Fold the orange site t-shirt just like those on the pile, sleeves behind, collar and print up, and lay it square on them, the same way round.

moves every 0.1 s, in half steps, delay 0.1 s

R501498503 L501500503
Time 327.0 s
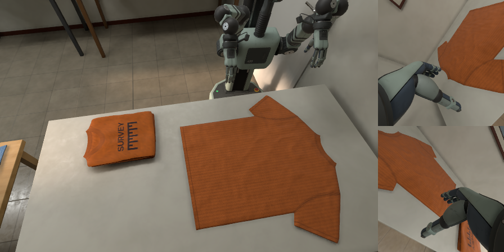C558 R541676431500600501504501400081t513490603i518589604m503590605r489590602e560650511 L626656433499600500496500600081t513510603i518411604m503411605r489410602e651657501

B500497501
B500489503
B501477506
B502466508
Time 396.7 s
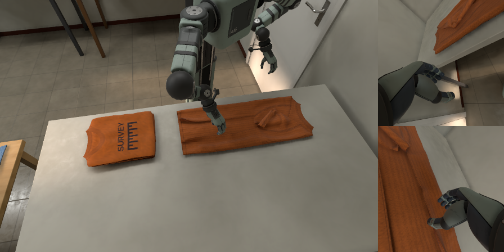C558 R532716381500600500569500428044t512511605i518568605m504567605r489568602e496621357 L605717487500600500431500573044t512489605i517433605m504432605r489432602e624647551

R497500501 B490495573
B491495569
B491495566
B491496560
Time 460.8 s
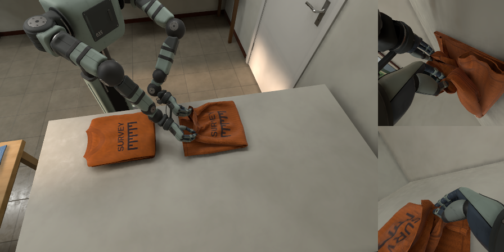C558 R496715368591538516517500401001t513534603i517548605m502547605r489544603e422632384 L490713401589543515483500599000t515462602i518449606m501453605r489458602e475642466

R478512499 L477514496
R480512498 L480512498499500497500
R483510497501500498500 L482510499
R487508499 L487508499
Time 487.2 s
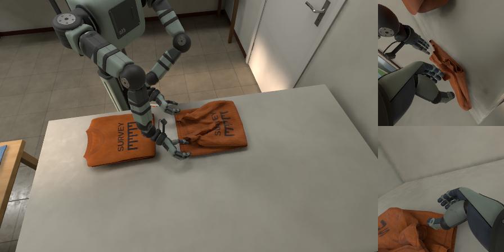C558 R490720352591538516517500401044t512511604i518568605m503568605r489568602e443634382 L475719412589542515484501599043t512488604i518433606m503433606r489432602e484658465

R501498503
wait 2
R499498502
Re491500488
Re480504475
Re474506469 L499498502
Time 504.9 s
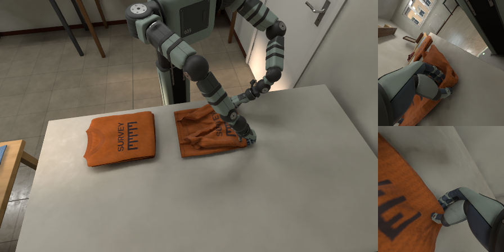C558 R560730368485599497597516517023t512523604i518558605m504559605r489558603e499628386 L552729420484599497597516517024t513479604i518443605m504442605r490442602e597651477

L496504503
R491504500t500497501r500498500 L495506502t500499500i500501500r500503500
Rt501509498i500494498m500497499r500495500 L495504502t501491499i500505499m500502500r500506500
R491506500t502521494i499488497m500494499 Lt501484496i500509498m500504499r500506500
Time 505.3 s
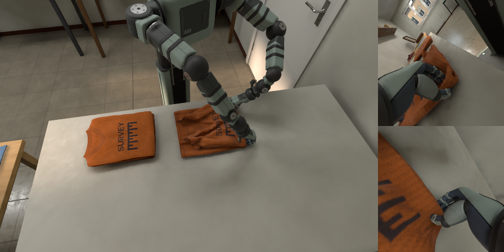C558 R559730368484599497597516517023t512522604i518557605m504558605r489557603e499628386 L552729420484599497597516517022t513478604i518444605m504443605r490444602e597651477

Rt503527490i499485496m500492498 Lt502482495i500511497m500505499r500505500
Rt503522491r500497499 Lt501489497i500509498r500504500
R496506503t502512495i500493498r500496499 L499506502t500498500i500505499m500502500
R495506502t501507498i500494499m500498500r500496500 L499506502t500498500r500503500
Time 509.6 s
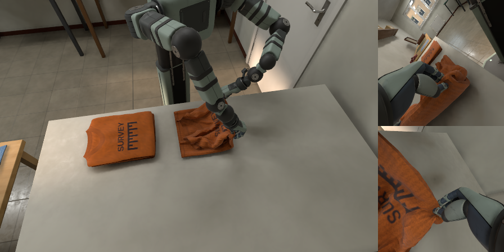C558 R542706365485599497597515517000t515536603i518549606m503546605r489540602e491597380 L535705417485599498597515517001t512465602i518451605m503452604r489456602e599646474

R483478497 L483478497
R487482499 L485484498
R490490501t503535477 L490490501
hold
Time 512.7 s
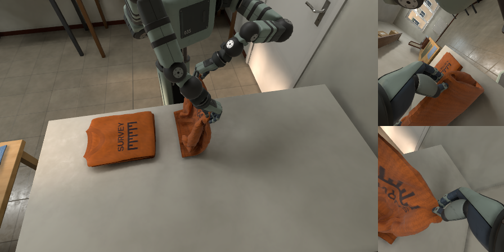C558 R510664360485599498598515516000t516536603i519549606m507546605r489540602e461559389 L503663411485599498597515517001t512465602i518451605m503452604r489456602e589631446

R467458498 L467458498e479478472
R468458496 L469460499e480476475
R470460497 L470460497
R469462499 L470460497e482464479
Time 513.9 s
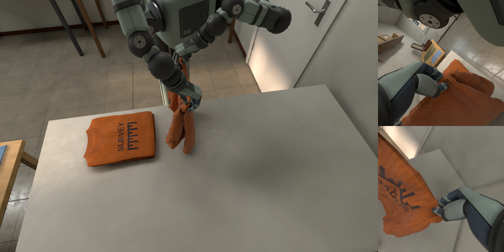C558 R491641357485599498597516516000t516536603i518549606m507546605r489540602e445549402 L484640408485599498597515517001t512465602i518451605m503452604r489456602e575611433

R486478501 L486480501
R490482501 L490482501
R494490503 L495488502
hold
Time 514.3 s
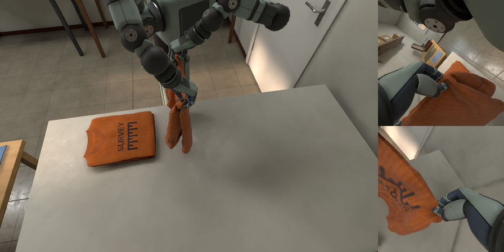C558 R488637356485599498597516516000t516536603i518549606m507546605r489540602e443548404 L481636407485599498597515517001t512465602i518451605m503452604r489456602e573608431

hold
hold
hold
hold
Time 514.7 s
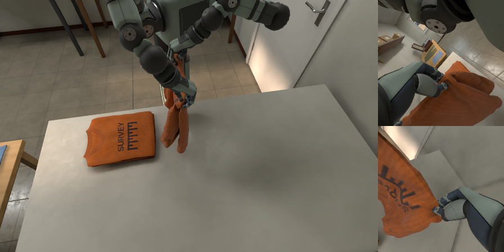C558 R488637356485599498597516516000t516536603i519549606m507546605r489540602e443548404 L481636407485599498597516517001t512465602i518451605m503452604r489456602e573608431

R502498505 L503498506
hold
R504496505
hold
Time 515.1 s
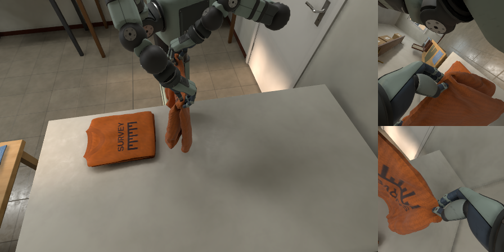C558 R488637356485599498597516516000t516536603i518549606m507546605r489540602e443548404 L482636408485599498597516517001t512465602i518451605m503452604r489456602e573608432

R501498503
hold
hold
hold
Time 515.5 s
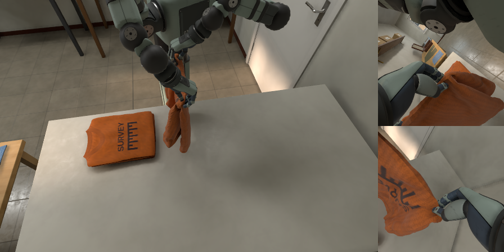C558 R489637356485599498597516516000t516536603i519549606m507546605r489540602e443548404 L482636408485599498597516517001t512465602i518451605m503452604r489456602e573608432

hold
hold
hold
hold
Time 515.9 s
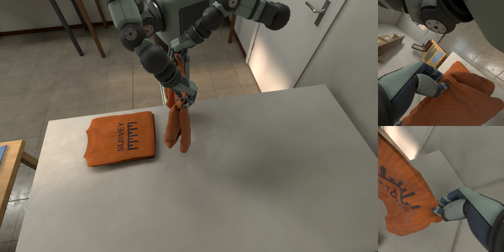C558 R489637356485599498597516516000t516536603i519549606m507546605r489540602e443548404 L482636408485599498597516517001t512465602i518451605m503452604r489456602e573608432

hold
hold
hold
hold
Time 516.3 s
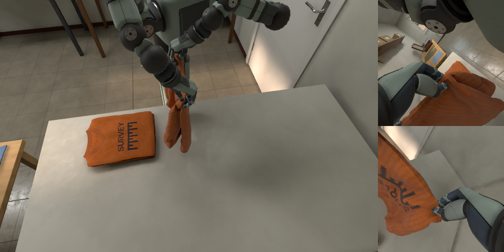C558 R489637356485599498597516516000t516536603i519549606m507546605r489540602e443548404 L482636408485599498597516517001t512465602i518451605m503452604r489456602e573608432

hold
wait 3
B499497500
B496492500
B492485500
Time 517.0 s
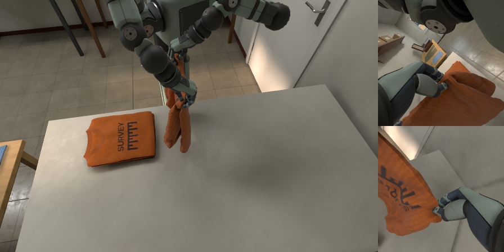C558 R488637356484599498597516516000t516536603i519549606m507546605r489540602e441548403 L481636407484599498597516517001t512465602i518451605m503452604r489456602e572608431

B489477500
B486470500
B483464500
B480458500
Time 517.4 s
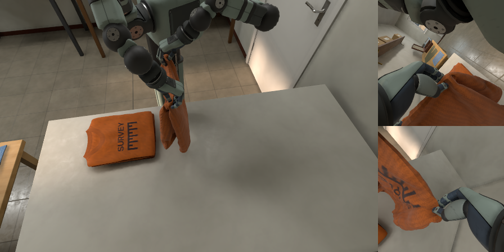C558 R474637355484599498597516516000t516536603i519549606m507546605r489540602e427548402 L467636406484599498597516517001t512465602i518451605m503452604r489456602e558608430

B478454500
L499500502 B476449500
B474446500
B473443500
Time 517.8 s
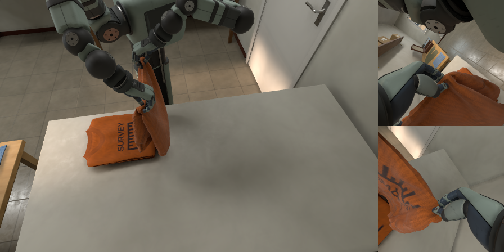C558 R449637351484599498597516516000t516536603i519549606m507546605r489540602e403548398 L442636402484599498597516517001t512465602i518451605m503452604r489456602e533608426

B472441500
B472441499
B471441499
B472441500
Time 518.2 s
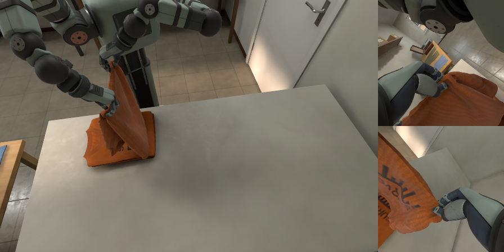C558 R419637347485599498597516516000t516536603i519549606m507546605r489540602e373548394 L412636398485599498597516517001t512465602i518451605m503452604r489456602e504608422

B473443500
B475446500
B476450500
B478454500
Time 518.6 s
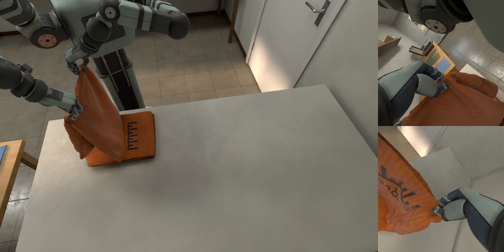C558 R392637343485599498597515516000t516536603i519549606m507546605r489540602e347548390 L385636394485599498597515517001t512465602i518451605m503452604r489456602e478608418

B481460500
B484466500
B486472500
B489479500
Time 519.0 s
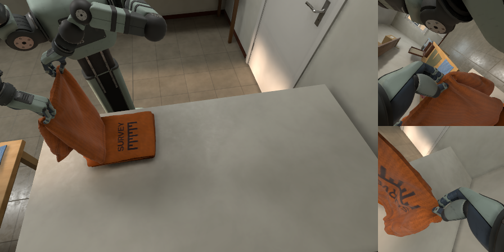C558 R375637341485599498598515516000t516536603i519549606m507546605r489540602e330548388 L368636392485599498597515517001t512465602i518451605m503452604r489456602e461608416

B493486500
B497493500
hold
hold
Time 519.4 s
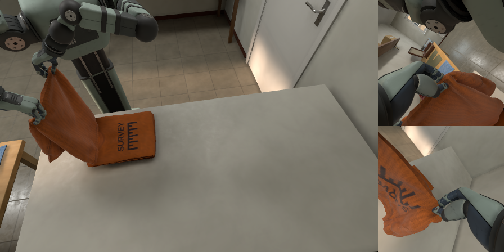C558 R371637340485599498597516516000t516536603i519549606m507546605r489540602e325548388 L364636391485599498597515517001t512465602i518451605m503452604r489456602e456608416

hold
hold
hold
hold
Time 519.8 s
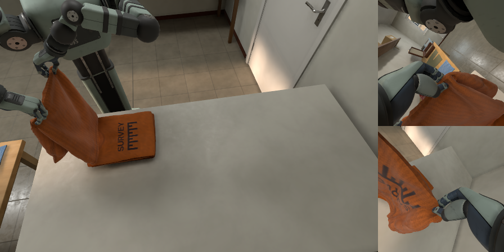C558 R371637340485599498597516516000t516536603i519549606m507546605r489540602e325548388 L364636391485599498597516517001t512465602i518451605m503452604r489456602e456608415

hold
hold
hold
hold
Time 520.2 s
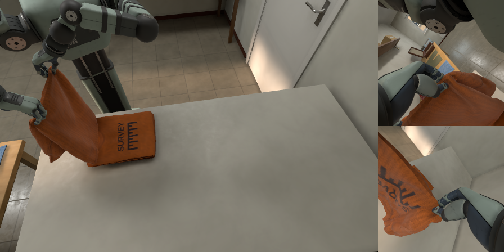C558 R371637340485599498597516516000t516536603i519549606m507546605r489540602e325548388 L364636391485599498597516517001t512465602i518451605m503452604r489456602e456608415

hold
hold
hold
hold
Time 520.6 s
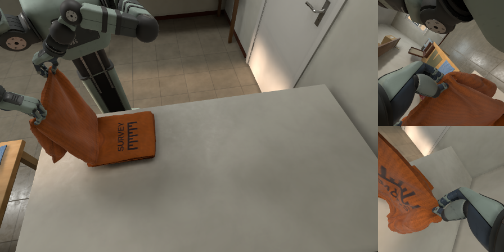C558 R371637340485599498597516516000t516536603i519549606m507546605r489540602e325548388 L364636391485599498597516517001t512465602i518451605m503452604r489456602e456608415

hold
hold
hold
hold
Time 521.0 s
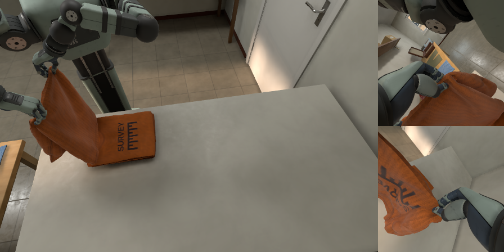C558 R371637340485599498597516516000t516536603i519549606m507546605r489540602e325548388 L364636391485599498597516517001t512465602i518451605m503452604r489456602e456608415

hold
hold
hold
hold
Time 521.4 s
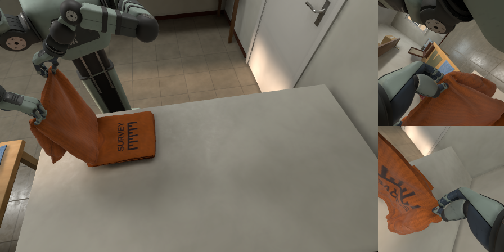C558 R371637340485599498597516516000t516536603i519549606m507546605r489540602e325548388 L364636391485599498597516517001t512465602i518451605m503452604r489456602e456608415

hold
hold
hold
hold
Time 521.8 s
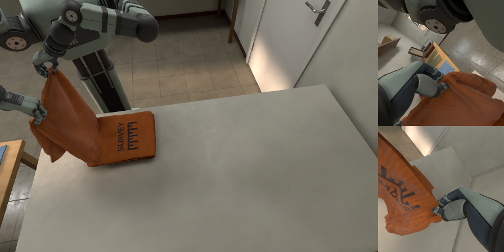C558 R371637340485599498597516516000t516536603i519549606m507546605r489540602e325548388 L364636391485599498597516517001t512465602i518451605m503452604r489456602e456608415

hold
hold
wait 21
R495500502 L495500502
R486500501498498499500 L486500501
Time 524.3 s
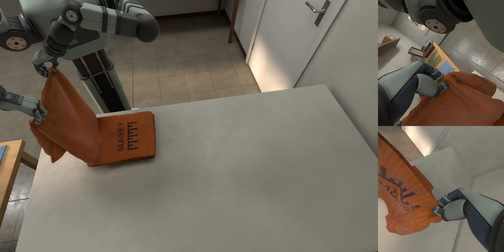C558 R371637340485599498597516516000t516536603i519549606m507546605r489540602e325548387 L364636391484599498597516517001t512465602i518451605m503452604r489456602e455608415

R479500500 L479502500498500499500
R478500499 L477502501
R476502498 L476502498
R477504501 L476504498
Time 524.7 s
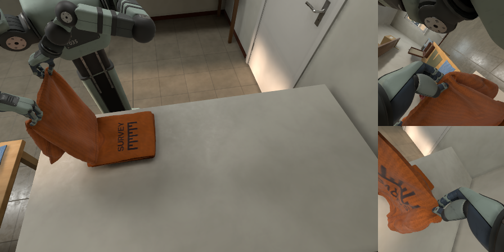C558 R366638339485599497597515517000t516536603i519549606m507546605r489540602e323548388 L359637390485599498597515516001t512465602i518451605m503452604r489456602e451607413

R475504500 L476504498
R476504498 L475504500
R474506497 L475508500
R476508498499500502500 L475510500
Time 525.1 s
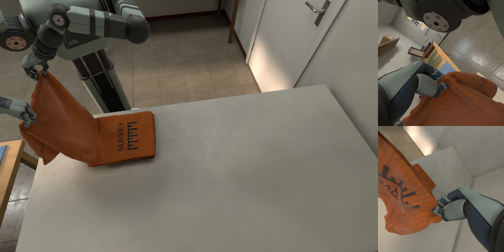C558 R361639338485599497597515517000t516536603i518549606m507546605r489540602e320549387 L353638389485599498597515516001t512465602i518451605m503452604r489456602e447607411

R478510499 L478510499
R479512500 L479512500e480514491
R483514502 L483514502
R486514501 L486514501
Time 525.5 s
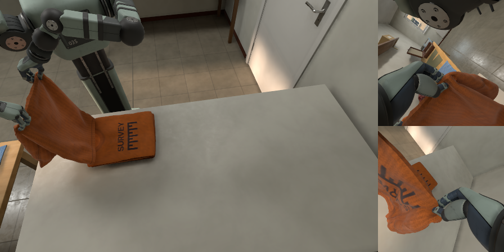C558 R355642337485599497597516517000t516536603i518549606m507546605r489540602e320549386 L348641388485599498597515516001t512465602i518451605m503452604r489456602e442609409

R488514500 L489516503
R490516501 L492516502
R494514503 L495514502
R496512503 L496512503
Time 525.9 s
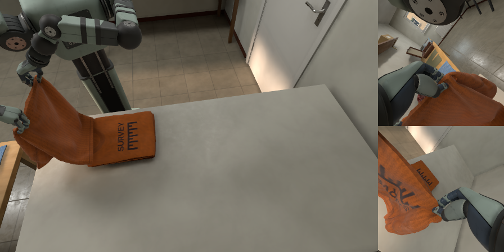C558 R353646337485599497597516517000t516536603i518549606m507546605r489540602e319551384 L346645388485599498597515516001t512465602i518451605m503452604r489456602e441611408

R498512503 L498512503
R500512504 L498512503
R501510503 L500512504
R501508503 L500510504
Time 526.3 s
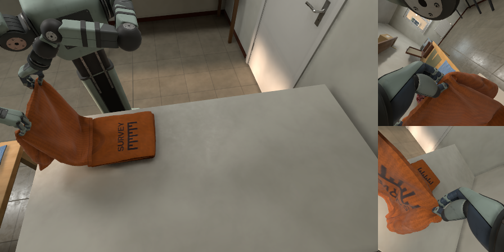C558 R352649337485599497597516517000t516536603i518549606m507546605r489540602e320551382 L345648388485599498597515516001t512465602i518451605m503452604r489456602e441612408

R501508503 L501508503
R500506504 L501506503
R500502504
hold
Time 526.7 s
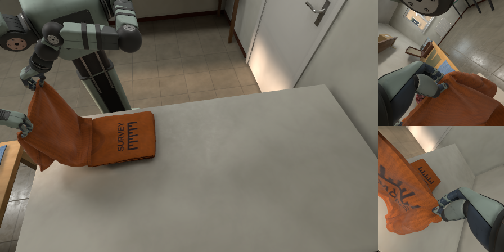C558 R352651337485599497597516517000t516536603i518549606m507546605r489540602e320552381 L345650388485599498597515516001t512465602i518451605m503452604r489456602e441613408

R501498503
hold
hold
hold
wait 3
